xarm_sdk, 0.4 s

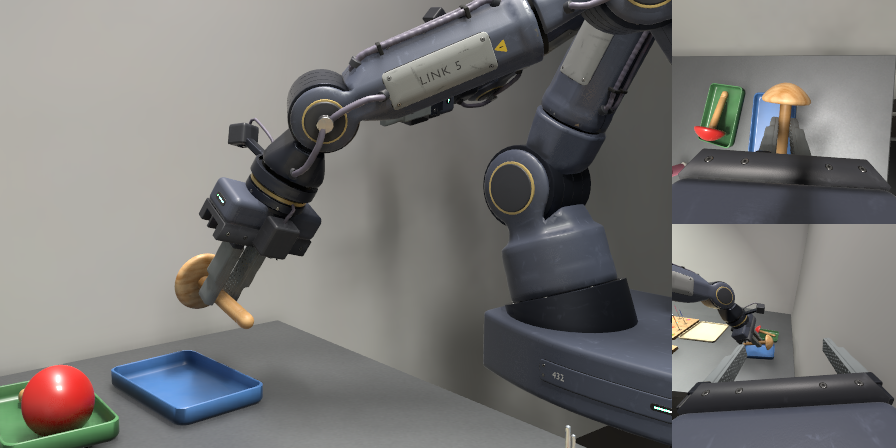R 263 -335 291, 98 -6 -20, -1 -97 22, 110. L 520 -264 100, 25 -46 -85, -96 -1 -28, 15. Camera 953 441 307, -63 -76 -16, -77 64 0
right.set_servo_cartesian([262.8, -335.1, 290.9, 132.7, -72.4, 45.2])
right.set_gripper_position(850)
left.set_servo_cartesian([519.6, -264.4, 99.7, -161.7, -26.5, -97.7])
left.set_gripper_position(116)

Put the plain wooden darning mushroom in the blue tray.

right.set_servo_cartesian([263.0, -335.1, 290.8, 132.4, -72.4, 45.5])
left.set_servo_cartesian([565.5, -260.9, 69.2, -161.3, -26.7, -93.9])
left.set_gripper_position(0)
